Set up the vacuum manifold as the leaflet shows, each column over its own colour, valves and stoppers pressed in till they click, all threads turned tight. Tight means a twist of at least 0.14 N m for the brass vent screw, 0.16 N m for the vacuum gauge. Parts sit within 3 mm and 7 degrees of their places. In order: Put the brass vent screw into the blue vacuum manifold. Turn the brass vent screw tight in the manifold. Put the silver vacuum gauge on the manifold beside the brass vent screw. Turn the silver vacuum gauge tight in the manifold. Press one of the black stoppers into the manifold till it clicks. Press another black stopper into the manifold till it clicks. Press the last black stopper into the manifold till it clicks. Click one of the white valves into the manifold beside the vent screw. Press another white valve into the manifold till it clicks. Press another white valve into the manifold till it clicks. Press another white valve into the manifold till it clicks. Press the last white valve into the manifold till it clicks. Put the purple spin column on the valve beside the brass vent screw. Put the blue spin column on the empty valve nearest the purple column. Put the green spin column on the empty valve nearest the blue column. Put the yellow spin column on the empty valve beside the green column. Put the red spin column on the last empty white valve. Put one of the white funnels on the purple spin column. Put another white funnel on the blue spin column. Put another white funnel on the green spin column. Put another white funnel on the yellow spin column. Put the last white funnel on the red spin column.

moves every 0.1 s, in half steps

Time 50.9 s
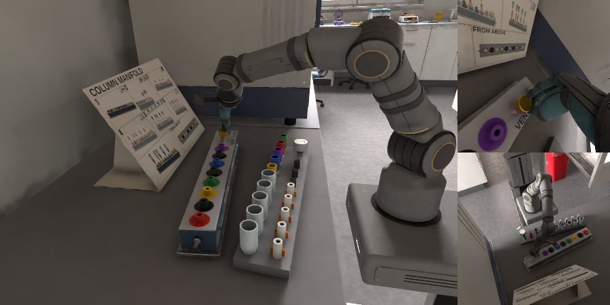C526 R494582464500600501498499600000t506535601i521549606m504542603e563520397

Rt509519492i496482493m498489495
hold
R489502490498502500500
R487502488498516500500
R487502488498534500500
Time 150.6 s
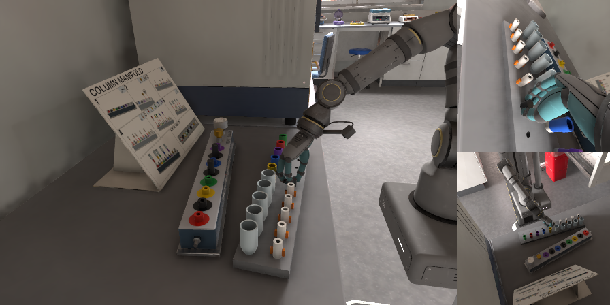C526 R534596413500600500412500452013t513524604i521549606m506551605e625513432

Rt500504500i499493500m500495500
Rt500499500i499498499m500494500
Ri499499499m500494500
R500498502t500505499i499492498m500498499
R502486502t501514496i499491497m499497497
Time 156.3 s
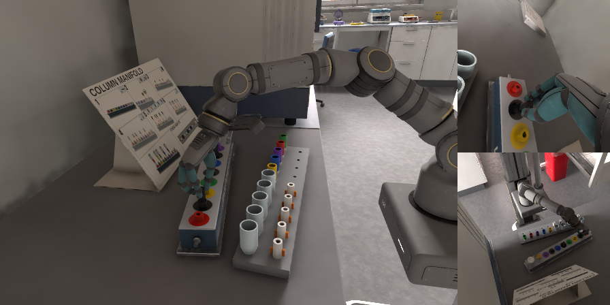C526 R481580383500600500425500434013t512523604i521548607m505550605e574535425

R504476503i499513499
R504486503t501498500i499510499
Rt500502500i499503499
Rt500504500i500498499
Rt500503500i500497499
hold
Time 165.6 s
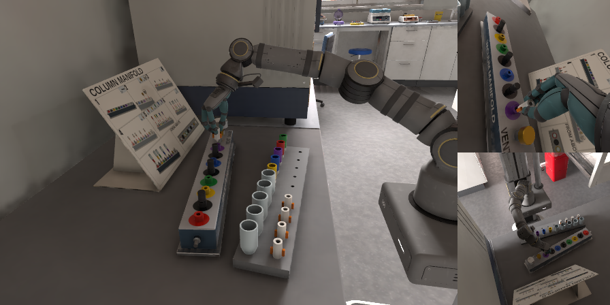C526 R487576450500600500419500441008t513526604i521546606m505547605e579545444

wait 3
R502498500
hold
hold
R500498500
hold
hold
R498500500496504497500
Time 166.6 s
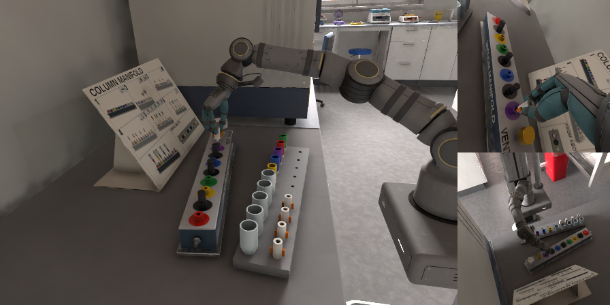C526 R487576450500600500419500441008t513526604i521546606m505547605e579545444

R496502499490510497500
R496506499488512496500
R498508500488512496500
R498510500
R500512500
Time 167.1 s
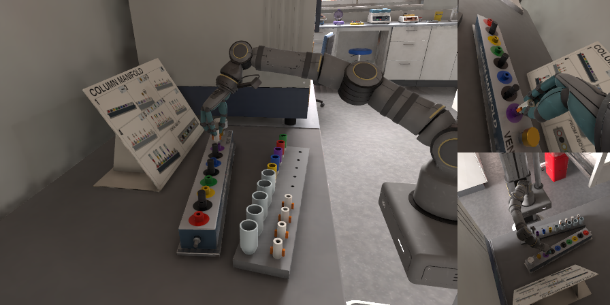C526 R487577450502600493415498447008t513526604i521546606m505547605e579547445

R500514500
R500516500
R500520500t501512497m500497499
R500522500t501513497m500496499
R500524500t502515495i498490496
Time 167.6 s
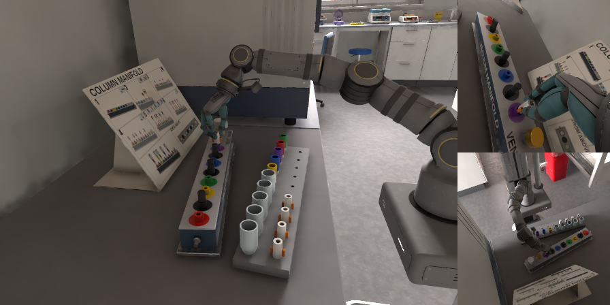C526 R487579450502600493415497447008t512526604i521545606m505547605e580547446

R500528502m500495498
R500534502
R500532502i497492497
R500538500m499495499
R500542500
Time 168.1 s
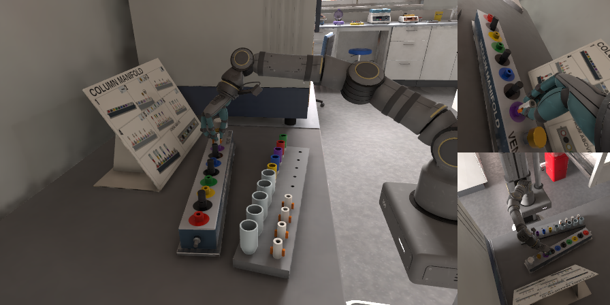C526 R487581450500600493415496447007t511525604i521543605m505546602e581547447

hold
R500536502
R499520504
R499502504
R500498502
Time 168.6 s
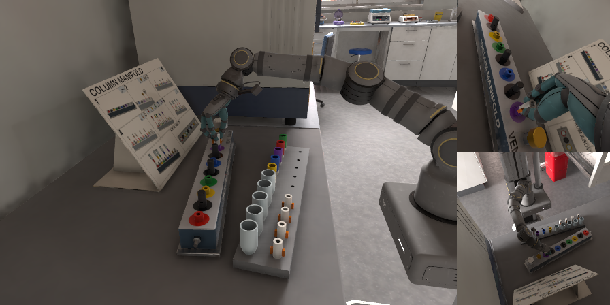C526 R487581450501600493415497447007t511525604i521543606m505546603e580547447

R500500502
hold
hold
R500500500500500500500
Rt503516496i497492497m500494498
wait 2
R500502500t502513496i498493497m500495498
R500504502500500498500t501506499i499497499m500498499
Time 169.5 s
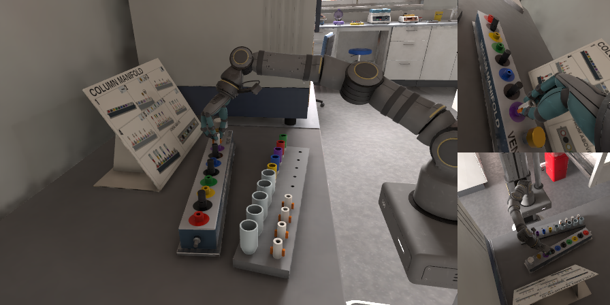C526 R487581450502600493415497447007t511525605i521544606m505546604e580547447

Rt500499500i500501500m500501500
R500502502
R500488500t500499500i500502500m500502501
R503474496t500498500i500502500m500503501
R515464478500502500500t500496499i500505499m500505500
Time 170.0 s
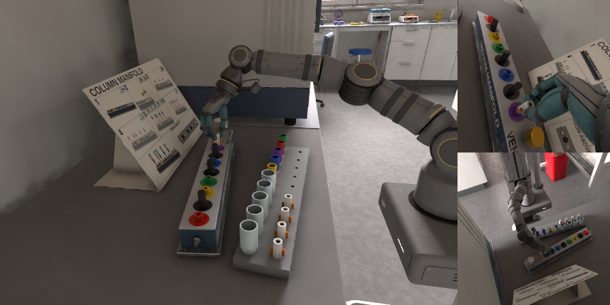C526 R487579450502600493415498447012t511523605i521546606m505548605e579547446

R533464452t501491499i500515499m500511500
R552472426502506500500t501489499i500518499m500514500
R567482408504506503500t501493500i499514500m500512501
R572492397504508503500t501498500
R575500391504506501500
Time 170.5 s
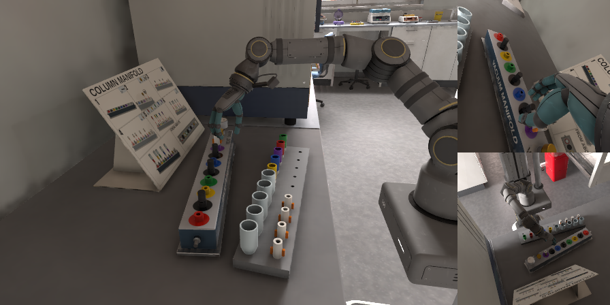C526 R495573437501600495413498450038t512513604i520563605m505563605e596532448

R575504389502508498500
R575508391502506498500
R575512391502508500500t500501500
R575516393504506501500
R575520395504506499500
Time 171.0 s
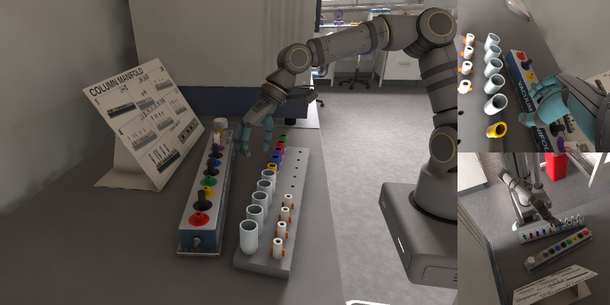C526 R513575411499600498410499456038t513514604i520564605m505564605e612517438

R570524398502506498500
R563528410502506498500
R552530426
R535530450502504500500
R520524470500502500500
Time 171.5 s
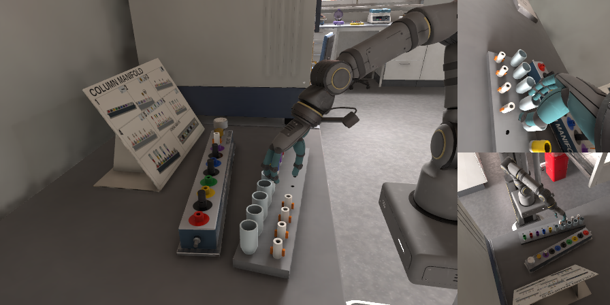C526 R526581392500600500409500460037t513514604i520564605m505564605e620511427

R510514487
R503506496
hold
hold
hold
hold
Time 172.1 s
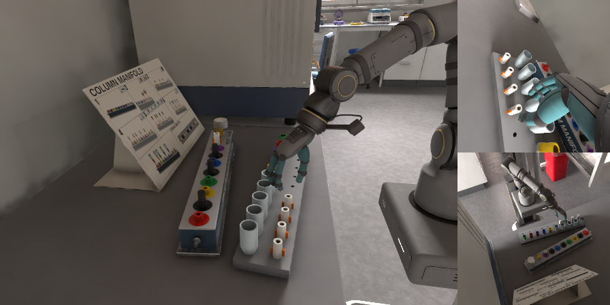C526 R527583390500600500408500460037t513514604i520564605m505564605e621510426

R500516502t500502500i500497500m500497500
R500532502t500505500i500495500m500495500
R500544502i500495500m500495500
R500546500t500504500i500495500m500495500
R500538500t500504500i500495500m500495500
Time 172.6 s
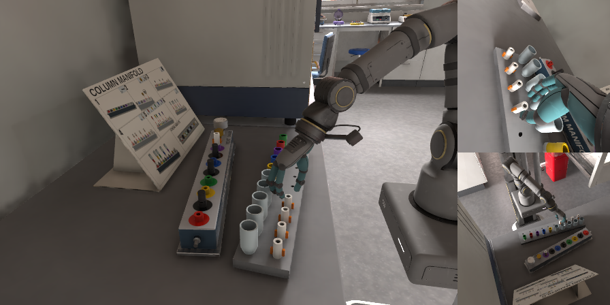C526 R527589390500600500408500460028t513519604i520559605m505559605e618510425

R500528502i500495500m500495500
R500514502t500504500i500495500m500495500
Rt500504500i500495500m500495500
Rt500504500i500495500m500495500
Rt500504500i500494500m500495500
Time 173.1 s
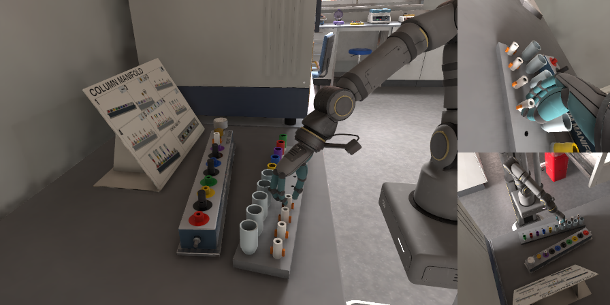C526 R527593390500600500408500460015t513524604i520552606m505551605e617510424

Rt500504500i500494500m500495500
Rt500504500i500494500m500495500
Rt500501500i500498500m500499500
Rt500506498i499497498m500498498
Rt501512496i498495497m500496497
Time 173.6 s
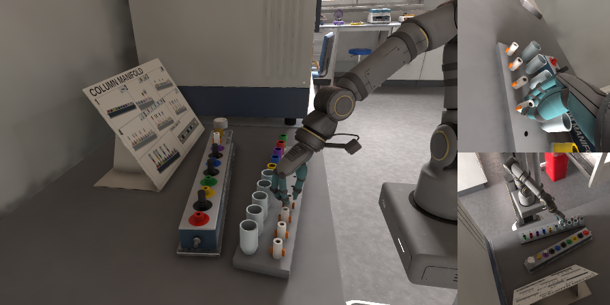C526 R527593390500600500408500460010t513525605i521548606m505548606e617510424

R500502502t501515495i498493497m500494497
hold
Ri499492497m499493497
hold
hold
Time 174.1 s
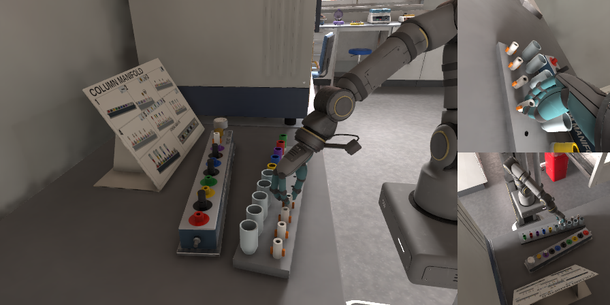C526 R527593391500600500408500460008t513527604i521547605m505547605e617510424

R500488502
R498470502
R498446502
R496426503
R484410516500496500500
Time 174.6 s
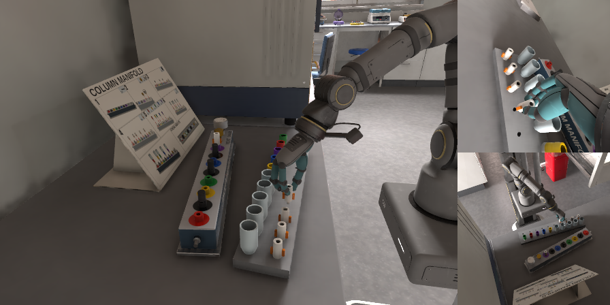C526 R527585391500600500408500460008t512527604i521547605m505547605e620510425

R465404532500494500500
R443416551500492500500
R424436567500490500500e446518527
R413460575500486500500e426530543
R408480583500486500500
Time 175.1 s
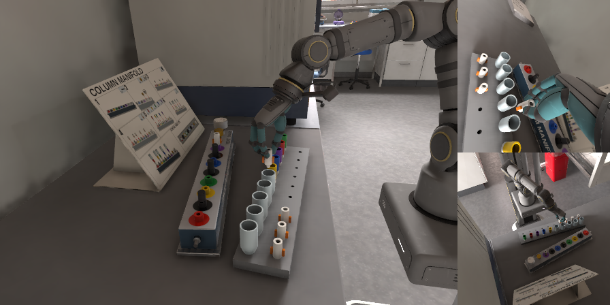C526 R515568401500600500411500454008t512527604i521547605m505547605e613513431

R406498584500486500500
R406510584502486500500
R407520580502486500500
R411526579502488500500t503513496m500494497
R422530568500490500500
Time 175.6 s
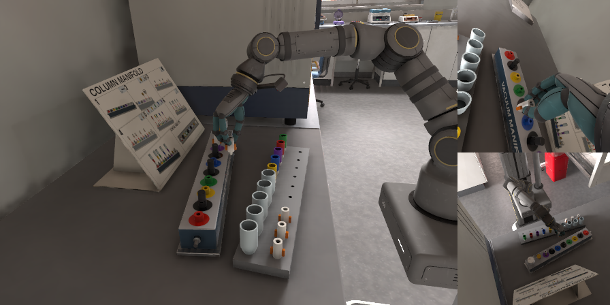C526 R497570417501600500416500445008t512527604i521547605m505547605e593527441

R436532558500492502500
R456528539500494502500
R474522525
R488512511
hold
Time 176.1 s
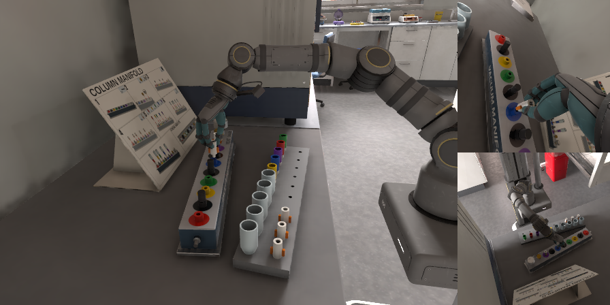C526 R486576427500600500419500441008t513527604i521547605m505547605e582538442

hold
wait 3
R500498500
R500496500
hold
hold
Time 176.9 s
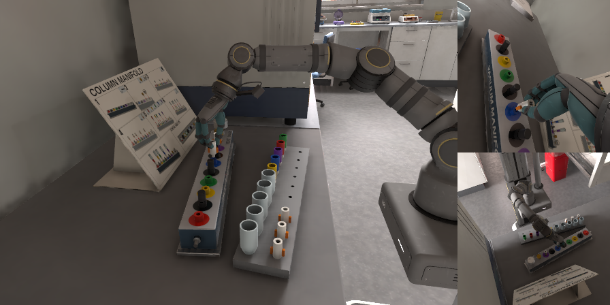C526 R485576427500600500419500441008t513527604i521547605m505547605e582538442

hold
R500502502502502500500
R497506504502504500500
R499512504
R500514502500504500500
R500518502
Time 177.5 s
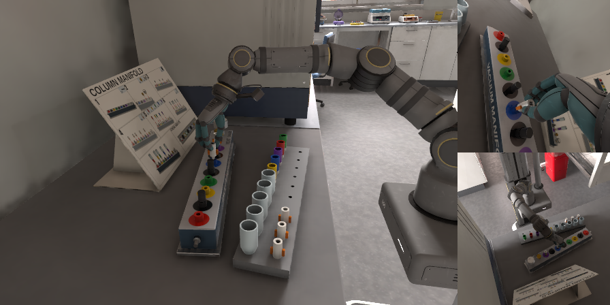C526 R485578428500600501418500443008t513527604i521547605m505547605e583537442

R500518500
R500520502
R500524502
R500528502
R500530502t501514496m500496499
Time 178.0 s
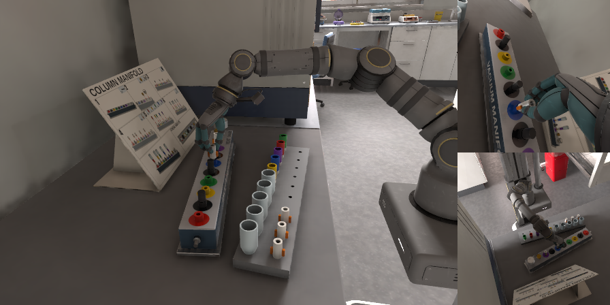C526 R485580428499600500418499443008t514526604i521546605m505546603e583538443

R502534502t500513496m500495499
R502538502
R502544502
R502542502
hold
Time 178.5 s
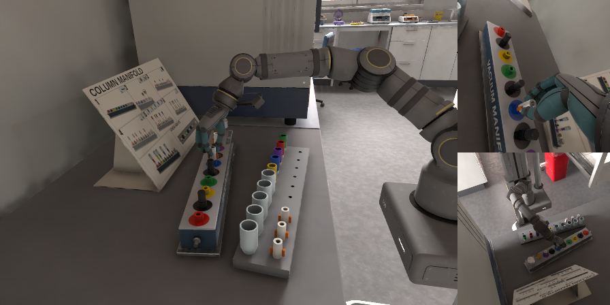C526 R485581427498600500418498443008t513525604i520545604m505545601e583538443

R503536504
R503518504
R503502504
R503498504
hold
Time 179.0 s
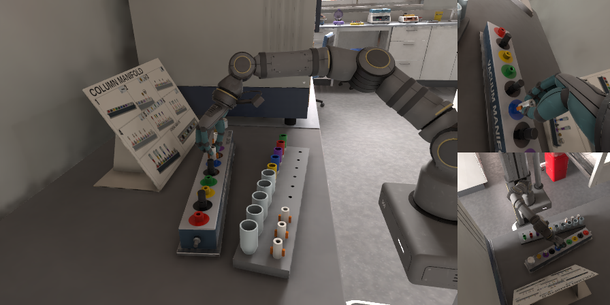C526 R485581428499600501418500443008t513526604i521546605m505546603e583538443

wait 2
R500500500500500500500
hold
Rm499494498
hold
Rt500508498i498496499m500497499
R501502504t500501500i500499500m500499500
R501504504500500498500t500499500i500501500m501501500
Rt500499500i500501500m500502500
R502498502t500498499i500502499m500503500
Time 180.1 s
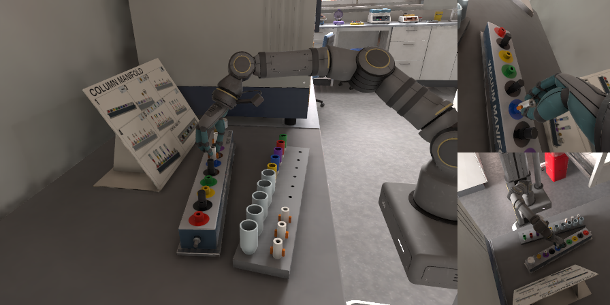C526 R485581428500600501418500443011t513524605i521548605m505546603e583538443

R502484500t500497500i500502500m500503501
R509470493t500493500i501510500m500511502
R522460471500504502500t500489500i500517499m500519501
R544464445500506500500t500492500i499515500
R563476420500508500500t500496500i499508500m500509500
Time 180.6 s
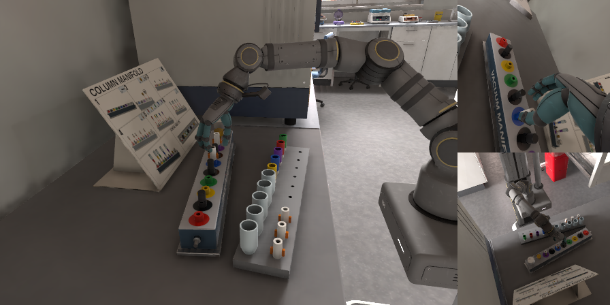C526 R490575422500600501416500445038t513514604i521564605m505565605e587533442

R575488405498510500500m500502500
R582498398498512500500m500499500
R584504398498512500500
R584510398500512498500
R582514398500512498500
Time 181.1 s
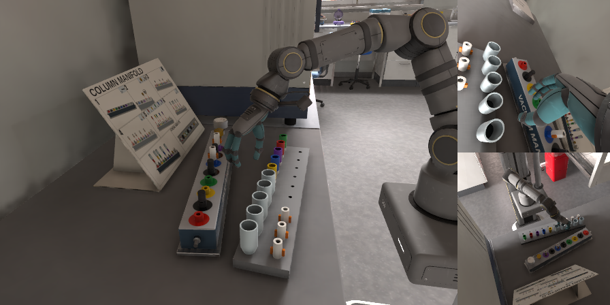C526 R507575400499600501412500453038t513514605i521565605m505565605e603518435

R580518398498512498500
R577524405498510500500
R567530418498508500500
R555532437500506498500
R536530458498504498500
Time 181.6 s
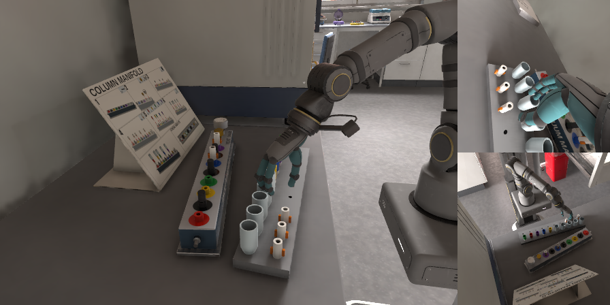C526 R521580382500600500409500459038t513514605i521565605m505565605e614510421

R519522476
R507512491
R502504498500500500500
hold
hold
hold
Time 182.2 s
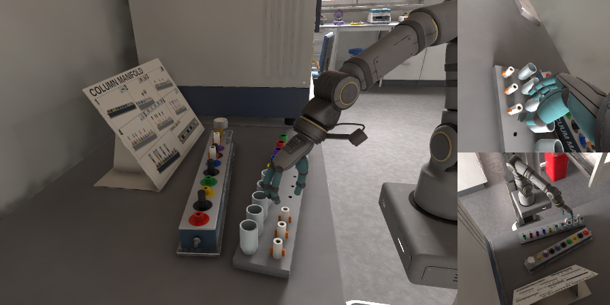C526 R524583379500600500408500460038t513514605i521565605m505565605e615509419

hold
hold
R498500502
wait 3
R500516502t500505500i499496500m500496500
R500532502i499495500
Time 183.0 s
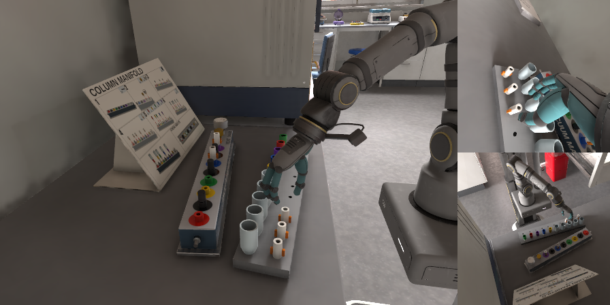C526 R524583379500600500408500460037t513515605i520564605m505564605e615509419

R500544502i500495500m500496500
R500546500t500504500i500495500m500496500
R498538500t499504500i500495500m500496500
R498528500t499504500i500495500m500496500
Rt500505500i500495500m500496500
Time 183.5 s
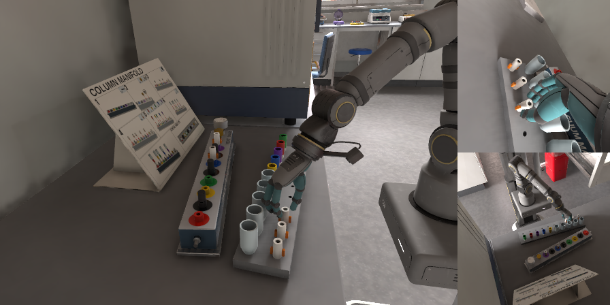C526 R524592379500600500408500460023t513521605i520556605m505557605e612509417

R500506502t500505500i500495500m500496500
Rt500505500i500495500m500496500
Rt500505500i500495500m500496500
Rt500505500i500495500m500496500
Rt500500499i500499500m500496501
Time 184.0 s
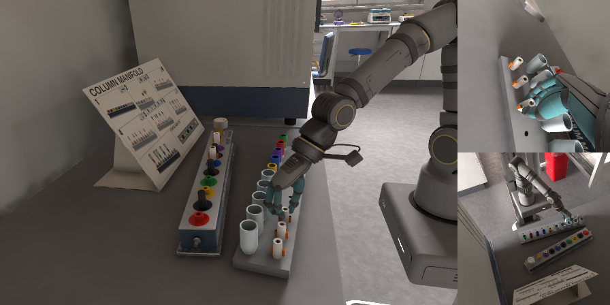C526 R524593379500600500408500460011t513527605i520550606m505551605e611509417

Rt500500499m500496500
R500496502m500495500
R500484502i500498500m500498500
R498468502t501506499i499496499m500498499
R496444503t501512497i499494498m500497498
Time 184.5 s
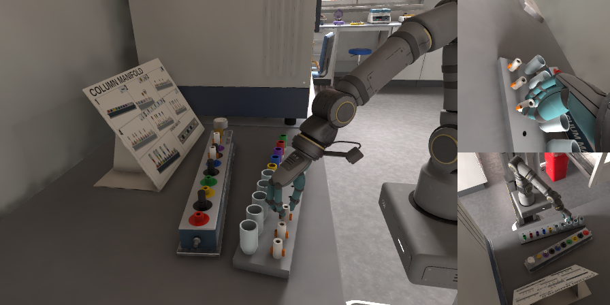C526 R524592379500600500408500460011t512525604i520550606m505548606e612509417

R489422507500498500500t501515495i499493497m500495496
R473404519500496500500t501512497i499494498m500496498
R455400532500492500500t501509497i499495498
R431412545498490500500t501508498
R414434557498486500500
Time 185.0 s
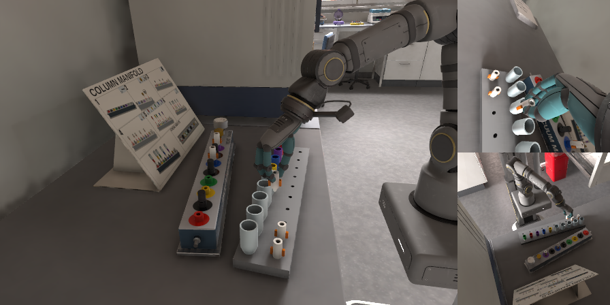C526 R517572384500600500410500456008t512528604i521549605m506548605e612510421

R398462565500484500500
R392488570502484500500t502510497
R392510570502484500500t502512496i498494498m499495497
R396526569500484500500t502513495m499494497
R409536560500486500500t502513496
